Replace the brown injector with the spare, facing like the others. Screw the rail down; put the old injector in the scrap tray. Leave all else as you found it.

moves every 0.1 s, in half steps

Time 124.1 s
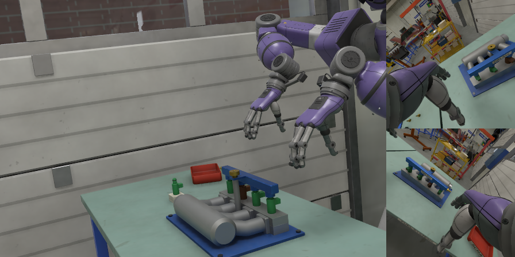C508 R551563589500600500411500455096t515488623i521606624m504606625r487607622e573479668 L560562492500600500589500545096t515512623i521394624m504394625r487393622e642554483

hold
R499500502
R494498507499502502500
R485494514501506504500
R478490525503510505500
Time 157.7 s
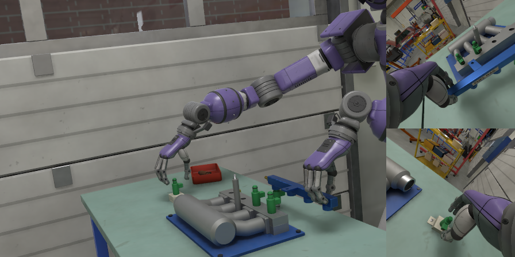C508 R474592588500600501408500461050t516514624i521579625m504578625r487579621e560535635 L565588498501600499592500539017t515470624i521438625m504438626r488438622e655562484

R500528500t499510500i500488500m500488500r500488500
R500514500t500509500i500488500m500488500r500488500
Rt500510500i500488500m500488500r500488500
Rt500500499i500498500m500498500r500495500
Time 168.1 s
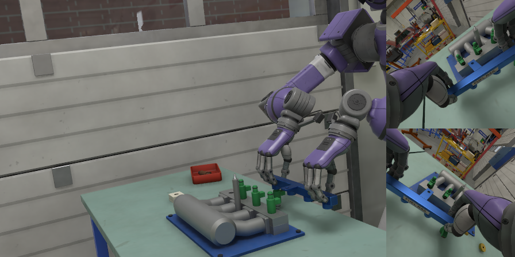C508 R547586539500600500409500459016t515530624i521561625m504561625r488561622e565547625 L565586498501600499592500539016t515469624i521439625m504438625r487438622e655562484

R488458513 L488458511e472486496
R478444525 L476446526
R462444543500502500500 L460446544501502498500
R450454556e487462550 L448454556
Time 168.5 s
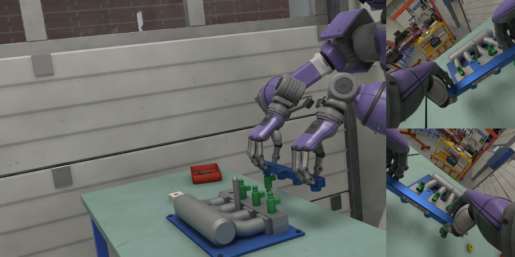C508 R541576546500600500409500460016t516530624i522561625m505561625r488561622e563543629 L558576504501600500592499538016t515469624i522439625m503438625r487438622e646559486

R440456555500502500500e489460551 L439456557
R437464544e491468537 L435462545
R428476516e489478509 L428476516500502500500
R424486490e487484481 L423488492
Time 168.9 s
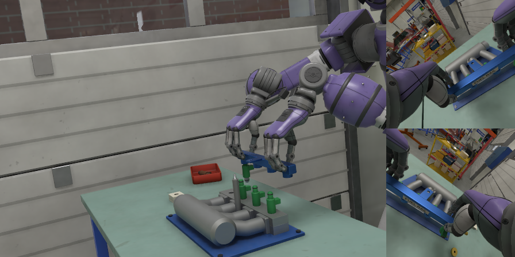C508 R526569553500600500408500460016t516530624i522561625m505561625r488561622e561536637 L544569511502600499593498538016t515469624i522439625m503438625r487438622e629554493

R430496475500502500500e489490467 L431496480499500502500
R447506476e493494469 L444504477
R471514485 L469514487
R488518492 L487518494
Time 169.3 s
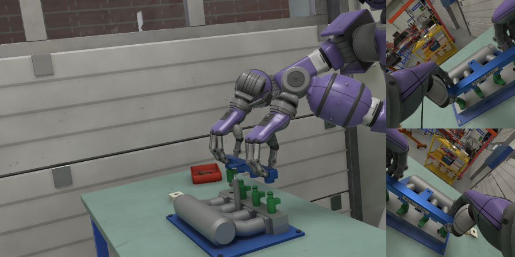C508 R516571549501600501408501461016t516530624i522561625m505561625r488561622e559534631 L534571507502600499593499538016t515469624i522439625m503438625r487438622e623549495

L498514499
R502504499 L500506500
hold
hold
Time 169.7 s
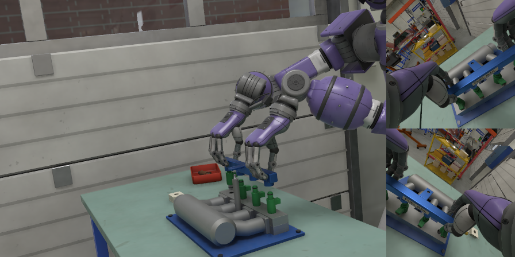C508 R516572549500600500408501461016t516530624i522561625m505561625r488561622e559535631 L533572507501600499593499538016t515469624i522439625m503438625r487438622e623550495

R503506497 L504508499
R506514495499500502500 L504516499501500502500
R505516497 L504520499
R502514501r500493497 L501516502
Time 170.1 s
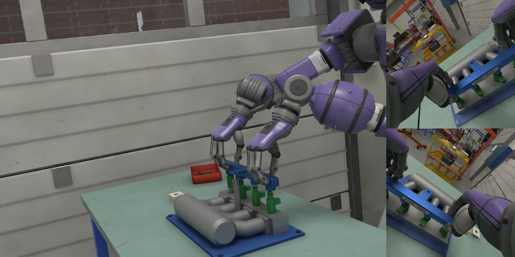C508 R516575548500600500408500460016t516530624i522561625m505561625r488561622e560536631 L534575507500600500593500538016t515469624i522439625m503438625r487438622e625551495

R499512504 L498512506
R496510505 L496510507
R499512504 L498512506
R502518501 L499514502
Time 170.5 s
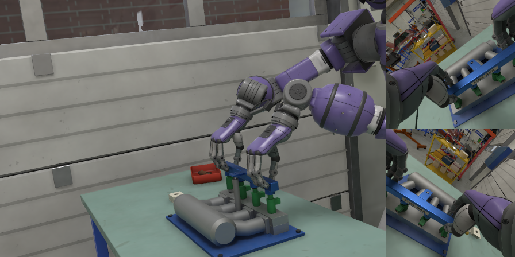C508 R516576549499600500408499460016t515530624i522560625m505561625r487561621e560537631 L534577508500600500593500538016t515469624i522439625m503438625r487438622e625552496

R502526501 L499518502
R502532501 L499522502
R502536501502500499500 L499520502t503464483i498521492r501507498
R502536501t504535484m500490496r501495498 L500524500
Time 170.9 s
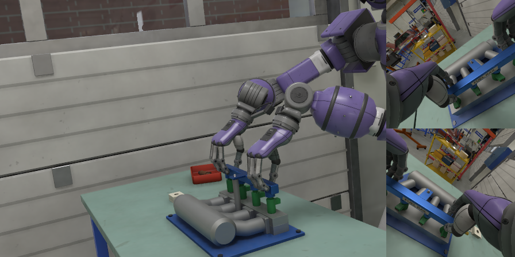C508 R516579549498600500408498460016t515530624i522560625m505561624r487561621e561538631 L533579508499600500593501538015t515469624i522439625m503439625r487439622e626553496

R502532499 L500526500
R502524499 L500522500t505464483m501512495r501505498
R502514499 L500514500
R502506499 L502504501
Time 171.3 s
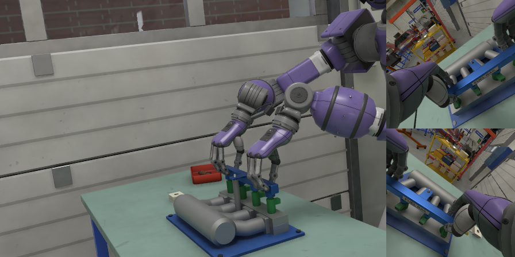C508 R516579549499600500408499460016t515530624i522560625m504561625r488561621e561538631 L533579508499600500593501538015t516469624i523439625m504439625r487439621e626553496

R502504499
L500504500
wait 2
R502506499500500500500t502519494i499490497m500495498r500498499 Lt501481494i498511497m500506498r500503499
R502504499t500501500i500499500m500499500r500499500 L501502502t500499500i500501500m500501500r500501500
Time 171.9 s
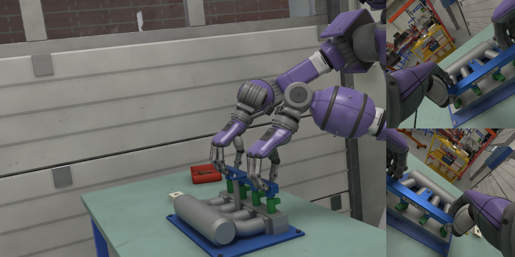C508 R516579549499600500408499460016t515530624i522561625m504561625r488561621e561538631 L533579507500600500593500537016t516470624i522439626m504439625r487439622e625553496

Rt500499500i500501500m500501500r500501500 Lt500501500i500499500m500499500r500499500
R502500499t500499500i500501500m500501500r500502500 L500500500t500501500i501499500m500498500r500498500
R502490501t500499500i500502500m500502500r500503500 L502490501t500501499i500498499m500498499r500497500
R502476501t500498500i500502500m500503500r500503500 L502476499t500502500i500498500m500497500r500497500
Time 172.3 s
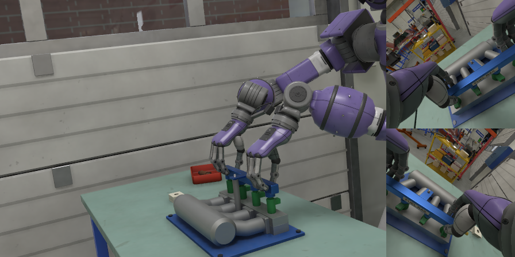C508 R516578549499600500408499460021t515527624i522563625m504563625r487564622e561538631 L534578508500600500593500538021t515472624i523436626m504436625r487436622e625553496

R502462509t500493500i500509500m500509500r500509500 L504460493t500507500i500491500m500493500r500492500
R504456522t500488500i500514500m500514500r500512500 L511456483i499491500m500492500r500492500
R507470548t500485500i499517500m500517500r500513500 L526468462i499494500
R511486574501500498500t500485500i499516500m500515500r500514500e511482574 L541486439500498500500e538496455
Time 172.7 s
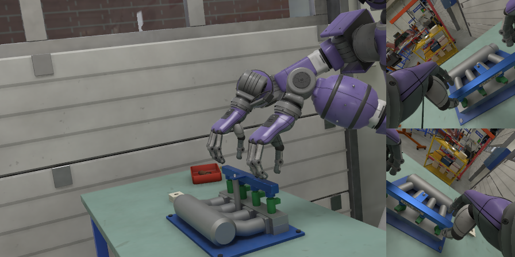C508 R517570554499600500408499460047t515516624i522577626m504578625r487576622e560535636 L536570503500600500593500538036t515479624i522427626m504428625r487428622e626551493

R515498592r500512500e521480592 L552498423i499500500
R517506599t500495500 L556500416
R515524592i500501500 L552502422
R512544581m500501500 L546502428
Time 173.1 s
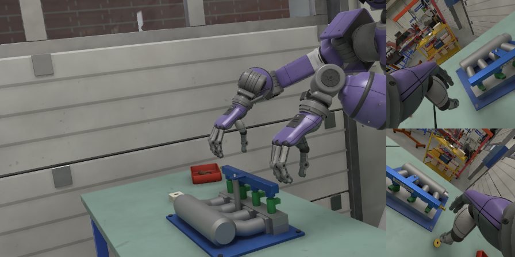C508 R520572574499600500408499460066t515506624i521587626m504587625r487588622e566531656 L548570487500600500592501538037t515479624i521427626m504427625r487427622e638551482

R508572550 L532500449
R504592528 L520500466
R501596511 L508502486
R499584502
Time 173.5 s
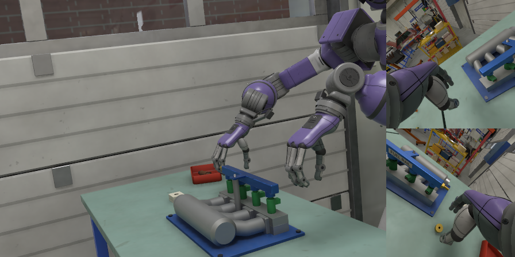C508 R521589582500600500408500460067t515506624i521587626m504587625r487588622e572535662 L553570479500600500592500538037t515479624i521427626m504427625r487427622e644550478

R500562500
R502538501e501508496
R502516501
hold
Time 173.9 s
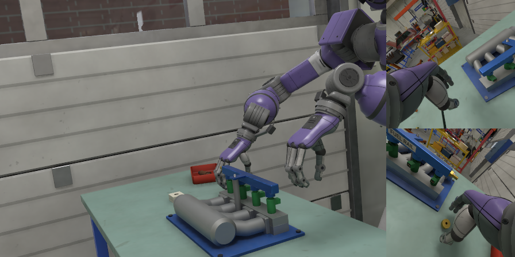C508 R521598582500600501408500460067t515506624i521587626m504587625r487588622e573538661 L553570479500600500592500538037t515479624i521427626m504427625r487427622e644551478

R498500499
hold
Rt500504500i500498500m500497500r500497500
R498506499499500498500t500509500i500492500m500492500r500492500
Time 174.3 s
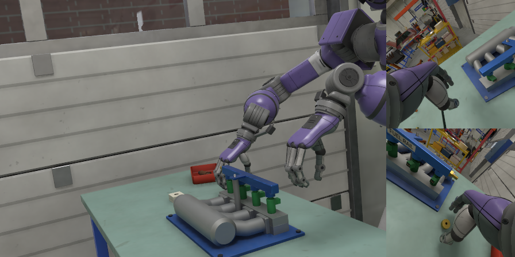C508 R521599582500600501408500460065t515507624i521587626m504587625r487587622e573538660 L553570479500600500592500538037t515479624i521427626m504427625r487427622e644551478

R498516501t500513500i500489500m500488500r500488500
R498524501t500512500i500489500m500488500r500488500
R498526499t500510500i500488500m500488500r500488500
R500522500t500509500i500487500m500488500r500488500
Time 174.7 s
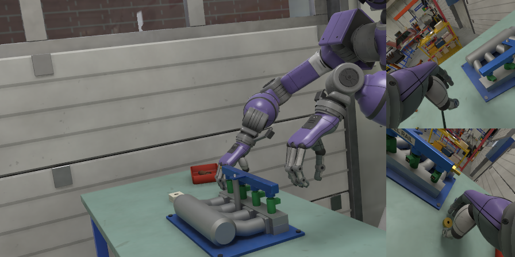C508 R521603582501600500408501460037t515521624i521573626m504572625r487573622e573540660 L553570479500600500592500538037t515479624i521427626m504427625r487427622e644551478

R500516500t500509500i500487500m500488500r500487500
R500508500t500510500i500491500m500489500r500492500
Ri500493500m500495500r500494500
Rt501504499i500496499m500499499r500495500
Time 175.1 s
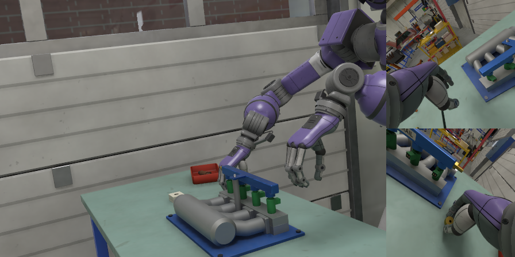C508 R521605582501600500408500460020t515527625i521562626m504562627r487560622e574541659 L553570479500600500592500538037t515479624i521427626m504427625r487427622e644551478

Rt501513495i500492496m500497497
Rt502521492i499488494m500494496
R500500500t501515495i499491497m500495498
R500496500
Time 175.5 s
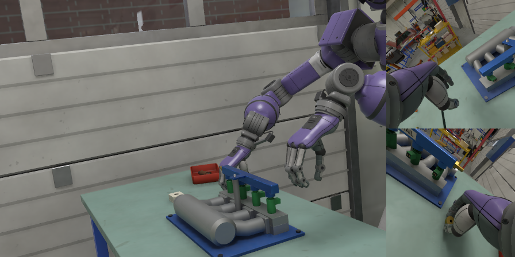C508 R521605582501600500408501460018t515529624i521561625m504563625r487556622e574541659 L553570479500600500592500538037t515479624i521427626m504427625r487427622e644551478

R500486500t501513496
R500472500
R498448499
R498426499
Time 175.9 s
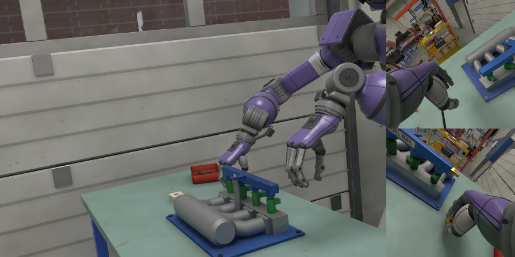C508 R521599582501600500408501460018t515529624i521562626m504563625r487556622e573538660 L553570479500600500592500538037t515479624i521427626m504427625r487427622e644551478

R499408502
R500400500t501515496i500489496m501494497
R498396491t501517495i499488496m501493497
R498404479500498500500t501519494i499487495m501492497e477468487
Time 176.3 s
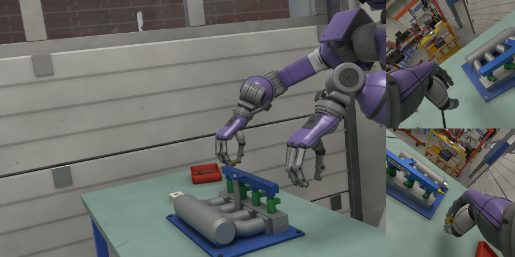C508 R521578581501600500408500460018t515529624i521561625m504562625r487556622e570532662 L553570479500600500592500538037t515479624i521427626m504427625r487427622e644551478

R497418455500494500500
R496440430500490500500
R493470410500486500500t502520494
R492488400500484500500
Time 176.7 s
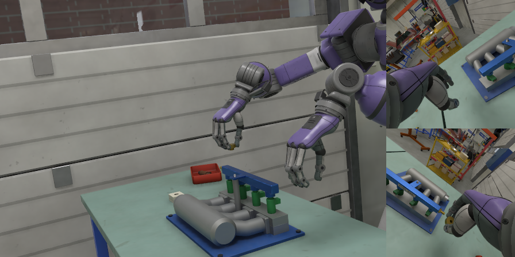C508 R519565567500600500411500454018t515529624i521560625m504562625r487556622e563530650 L553570479500600500592500538037t515479624i521427626m504427625r487427622e644551478

R493498396500484500500
R493500396500486500500
R492500393500486500500e480500406
R493500396499484502500e485494410
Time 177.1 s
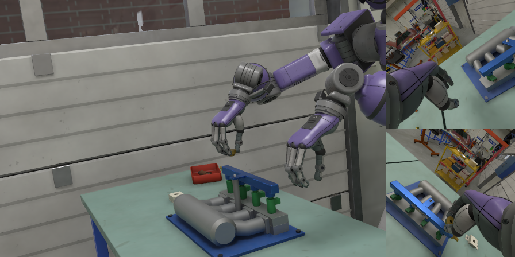C508 R518565545501600500417501444017t515529624i521560625m504562625r487556622e558532630 L553570479500600500592500538037t515479624i521427626m504427625r487427622e644551478

R493500404499486502500
R494500413498488501500
R495508438498492501500
R497518460499494502500
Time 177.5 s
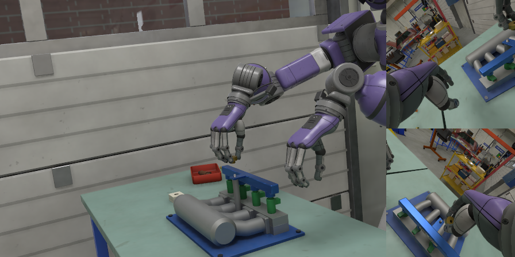C508 R517565527501600500422501437017t515529624i521560625m504562625r487556622e557531613 L553570479500600500592500538037t515479624i521427626m504427625r487427622e644551478

R499524483500496500500
R499526496t501513497i499492498m500494498
R500516500
Rt501513496
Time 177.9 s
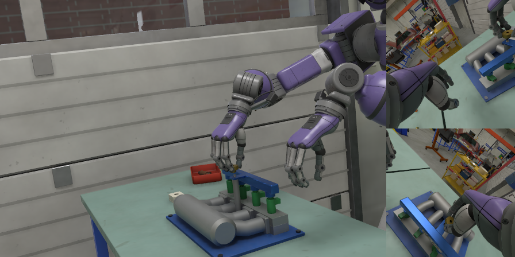C508 R517570524501600500424501435018t515528624i521561626m504562625r487556622e558532611 L553570479500600500592500538037t515479624i521427626m504427625r487427622e644551478

R500500500
hold
hold
hold
R502500501501500498500
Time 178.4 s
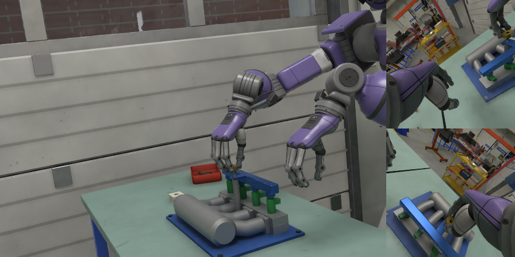C508 R517570524501600500424501436018t515529624i521561626m504562625r487556622e558533611 L553570479500600500592500538037t515479624i521427626m504427625r487427622e644551478

hold
R501500498499500498500
R501504498
R500510500
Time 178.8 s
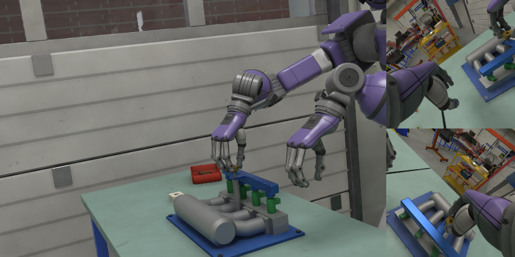C508 R517570524502600499424501436018t515529624i521561626m504562625r487556622e558533611 L553570479500600500592500538037t515479624i521427626m504427625r487427622e644551478

R500512500
R500510500500502500500
R502506501502508501500
R499502502500514500500t501515496i500491497m501494497
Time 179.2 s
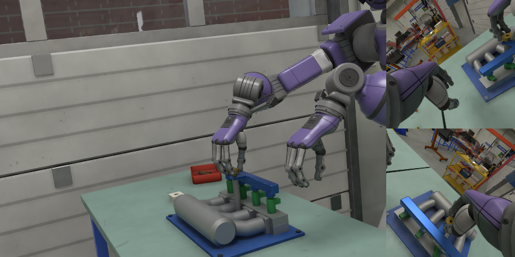C508 R517572524502600500422501437018t515528624i521561626m504562625r487556622e558534611 L553570479500600500592500538037t515479624i521427626m504427625r487427622e644551478

R499502502501524498500t501513497
R499502502500534500500t501516495i500490496
R500502500500538500500t501518494i499489496m500493497
R500502500500538500500t501516496i499491497m500494498e503496476
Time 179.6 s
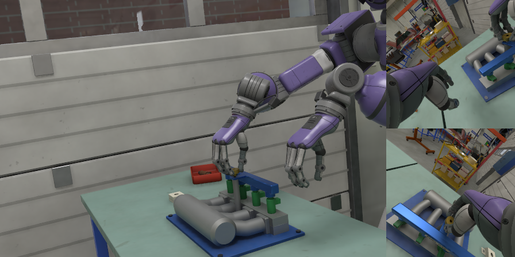C508 R517572524502600499410502456018t515529624i522561625m504563625r487556622e559535607 L553570479500600500592500538037t515479624i521427626m504427625r487427622e644551478

R500502500502538501500t501517495i499490496m500493497
R500502500502534501500t501519494i499488496m500492497 L500500500
R500502500500528500500t501517494i499489496m500493497
R499502502500522500500t501519494i499488496m501492497
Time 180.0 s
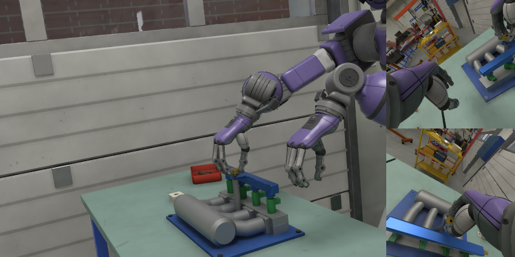C508 R517572524502600499402501480017t515529624i521561625m504562625r487556622e560534602 L553570479500600500592500538037t515479624i521427626m504427625r487427622e644550478

R499502502500512500500
hold
hold
R502500501502500501500t501510497i499494498m500496498
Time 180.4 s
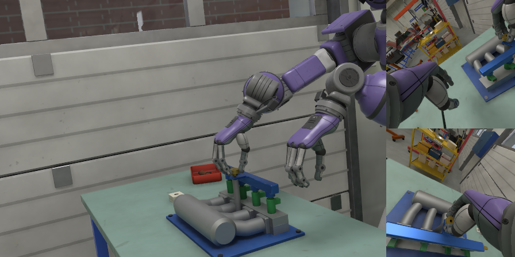C508 R516572524502600498401501485017t515529624i521561625m504563625r487556622e561534601 L553570479500600500592500538037t515479624i521427626m504427625r487427622e644550478

R504498501503500503500t499500500i500499500m499500500
R516500496t500499500i500501500m500501500r500501500
R526500497t500498500i500501500m500501500r500502500
R517502526500496500500t500497500i500500499m501500499r500503500
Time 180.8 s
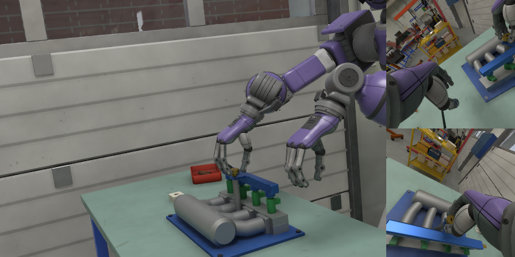C508 R518572524500600500401500486025t515528624i522567626m504570627r487557622e561535601 L552570479500600500592500538037t515479624i521427626m504427625r487427622e644550478

R501504554500494500500t500496500i500498499m501497498r500504500
R474502540501492498500i499494498m501498498r500504500
R456498502501492498500i499492498m500501500
R470498452500492500500i499501499m500502500r500505500
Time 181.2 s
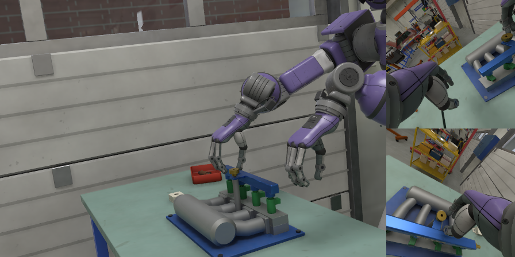C508 R514572530500600500402500481027t515525624i522566625m505567625r487562622e560535607 L553569479500600500592500538037t515479624i521427626m504427625r487427622e644550478

R505502420500492500500i499503500r500508500e510482432
R543498419499492502500t503501501m500501501e512490437
R560496438499494502500t508509501e514500460
R540500499499494502500t503504500
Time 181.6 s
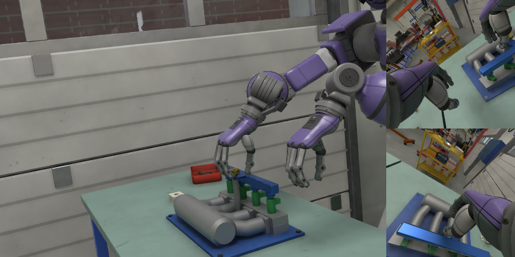C508 R520572515500600500403500475030t515524625i521568625m504569626r487569622e562533595 L553570479500600500592500538037t515479624i521427626m504427625r487427622e644551478

R501502559500494500500t500501500
R480506588500494500500
R475506586501494498500r500493498
R463504547501494498500i500498500m499494498r500498499
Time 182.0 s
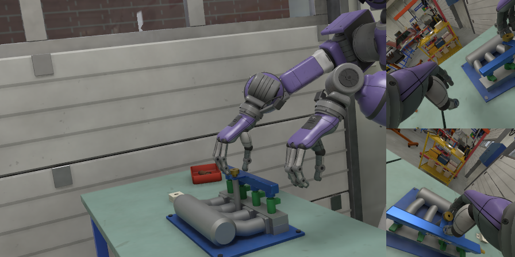C508 R518572529499600500404499471032t515525625i521573626m505570626r487570622e560536610 L552570479500600500592500538037t515479624i521427626m504427625r487427622e644550478

R455500497501494498500i500495500
R475498449500494500500i500499500
R512502422500492500500e507486433
R553500426499492502500e509494447
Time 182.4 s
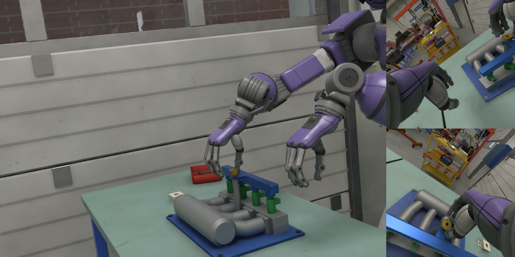C508 R514573523500600501406501466037t506516625i521569625m504569625r487569621e560533603 L552570479500600500592500538037t515479624i521427626m504427625r487427622e644550478

R568496447499494502500t510509500
R536500506500494500500t503503499m500501500
R495502559498494499500
R471504585500494500500t499500500
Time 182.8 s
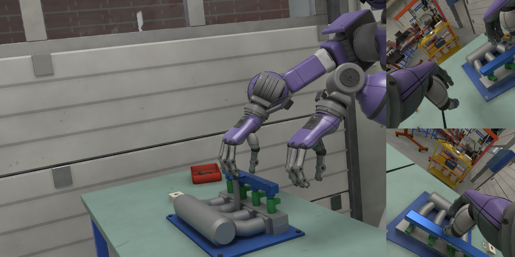C508 R521572520499600500408499461030t516525624i521569625m504570625r488575622e560535604 L553570478500600500592500538037t515479624i521427626m504427625r487427622e644550478

R464506581501494498500m500499500
R457504539501494498500m500494499
R457500491501494498500i499494499m500498500
R484498447500494500500i500499500
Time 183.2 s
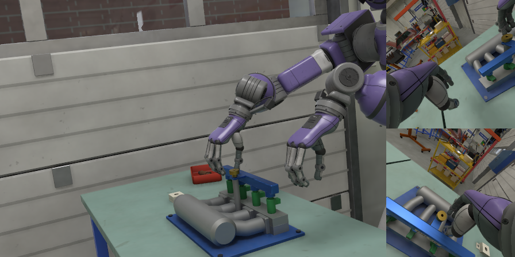C508 R513573529500600500410500456029t515525624i521569625m504569625r487570621e559534611 L553570479500600500592500538037t515479624i521427626m504427625r487427622e644551478

R522502425500494500500e505490439
R561500435499492502500e509498457
R573498457499492502500t509509500e508508481
R536500511500494500500
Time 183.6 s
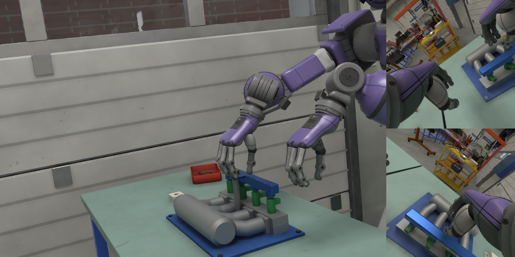C508 R522572516500600500413500451030t514524625i521569625m504569625r487570621e560534602 L553570479500600500592500538037t515479624i521427626m504427625r487427622e644550478

R489504559500494500500t501501500
R457502581500494500500r500499500
R452506578501494498500r500493499
R452504536501494498500r500498500
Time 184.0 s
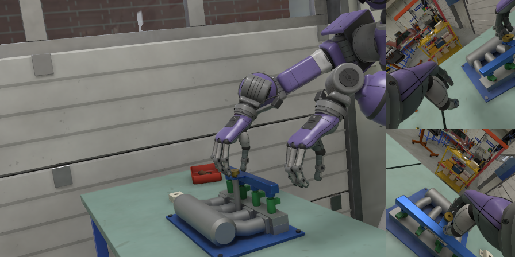C508 R517573529499600500415499447032t516525625i522574626m504570626r488570621e558535615 L552570479500600500592500538037t515479624i521427626m504427625r487427622e644551478

R455500489501494498500i499494499
R491498447500494500500
R533502430501494502500i500500499e506494445
R569502441499494502500i500501500
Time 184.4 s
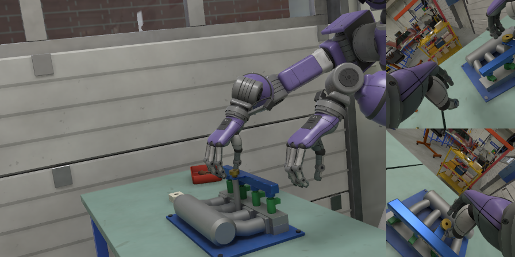C508 R515573522500600501418500443037t508517625i521568625m504569625r488569622e559533607 L552570479500600500592500538037t515479624i521427626m504427625r487427622e644551478

R579498465498494499500t508508499
R535502515500494500500
R481502557500494500500t500501500
R451504575500494500500r500499500
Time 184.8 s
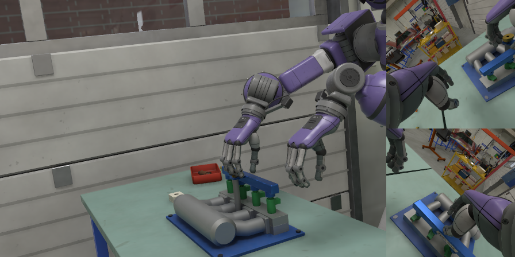C508 R522573522499600500421499438030t516525624i521570625m504570625r488575623e559535611 L553570478500600500592500538037t515479624i521427626m504427625r487427622e644551478

R444506569501494498500
R448504528502494499500
R458500481501494498500i500494499
R497498445500494500500i500498500e500486450
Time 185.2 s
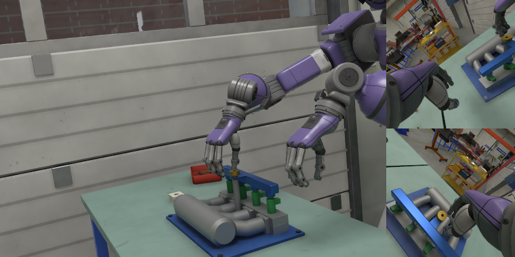C508 R512573528500600500424500435030t515525624i521570625m504569625r488570622e558533613 L553570479500600500592500538037t515479624i521427626m504427625r487427622e644551478

R542502435500494500500e505496456
R577500452499492502500t503501500
R585498475499492502500t508508500
R532500520500494500500
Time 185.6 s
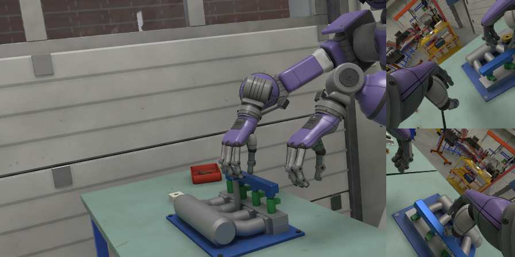C508 R524573518499600500428500431030t515524625i521569625m504569625r488570622e559534609 L553570479500600500592500538037t515479624i521427626m504427625r487427622e644551478

R473504555500494500500t500501500
R440504568500494500500
R433506564501494498500
R441504524502496499500
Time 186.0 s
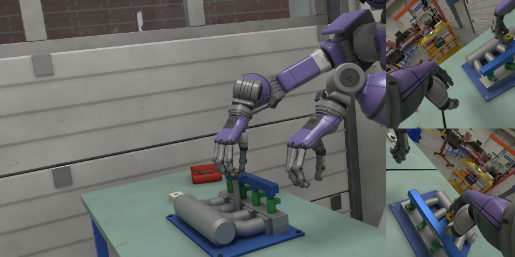C508 R517573528500600499432499426033t515525625i523575626m504571626r488570622e558534617 L553570478500600500592500538037t515479624i521427626m504427625r487427622e644550478

R454500486502496501500
R501496467
R540500478e501502498
R538502492
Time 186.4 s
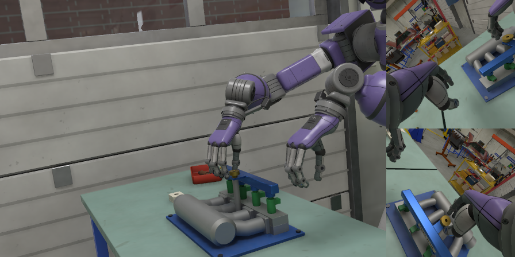C508 R515574525500600500434500425030t514524625i521569625m504569625r488570622e558533613 L552570479500600500592500538037t515479624i521427626m504427625r487427622e644551478

hold
hold
hold
hold
